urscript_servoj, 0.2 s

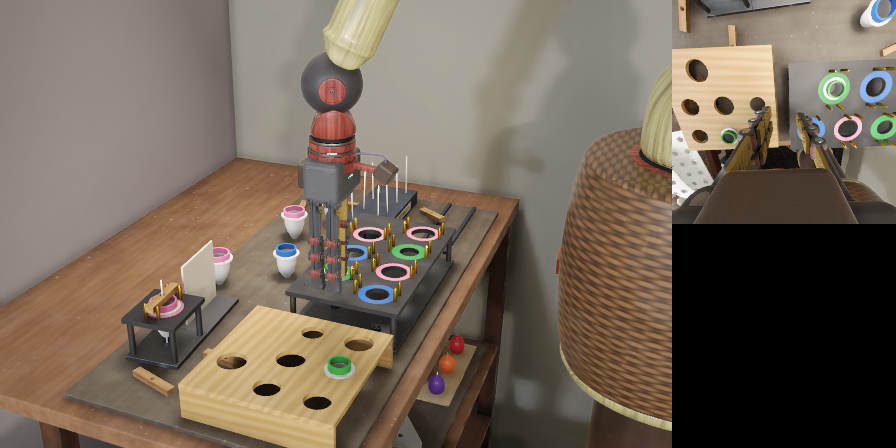R joints -23 21 40 94 -1 24 24, 499 201 140, 0 -1 -100, 0 -100 1, 39. Torso joints 419. Base. Camera 89 1158 687, 36 -84 -41, -92 -39 0
servoj([-0.4071, 0.3693, 0.7013, 1.6452, -0.0151, 0.4261, 0.4188])
rq_move(179)
set_torso([0.419])
set_base([0.000, 0.000, 0.0000])

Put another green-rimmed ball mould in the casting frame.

servoj([-0.5109, 0.3751, 0.6993, 1.6384, 0.0039, 0.4290, 0.5048])
set_base([0.000, 0.000, -0.0002])
